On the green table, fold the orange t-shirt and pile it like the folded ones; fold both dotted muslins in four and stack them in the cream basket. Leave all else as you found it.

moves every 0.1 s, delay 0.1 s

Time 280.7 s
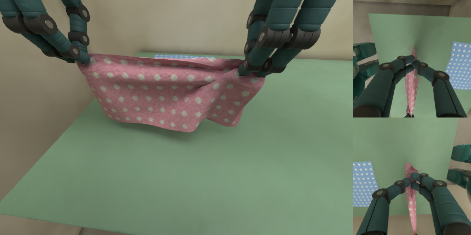C545 R526515294500600500488500401000t500489645i512505646m488504647e597446273 L464514301500600500512500599000t500509646i512498646m488497647e393440282 E507546

hold
hold
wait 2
B500499500
B500495500
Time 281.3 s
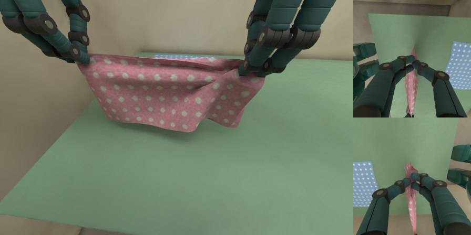C545 R526515294500600500488500401000t500489645i512505646m488504647e597446273 L464514301500600500512500599000t500509646i512498646m488497647e393440282 E507546

B500491500
B500487500
B500483500
B500479500
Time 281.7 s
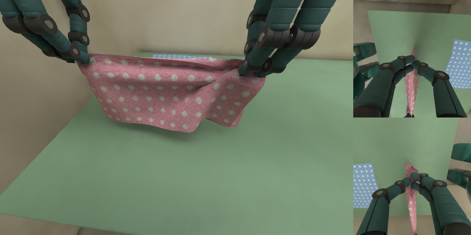C545 R526515294500600500488500401000t500489645i512505646m488504647e597446273 L464514301500600500512500599000t500509646i512498646m488497647e393440282 E507546

B500475500
B500472500
B500470501
B500468501
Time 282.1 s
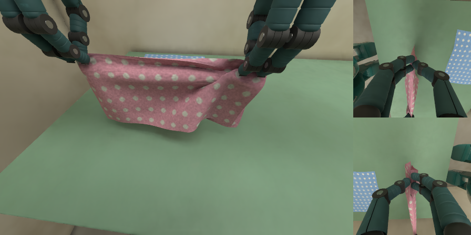C545 R526515294500600500488500401000t500489645i512505646m488504647e599446273 L464514301500600500512500599000t500509646i512498646m488497647e395440282 E507546

B500465500
B500464500
B500463500
B500462500
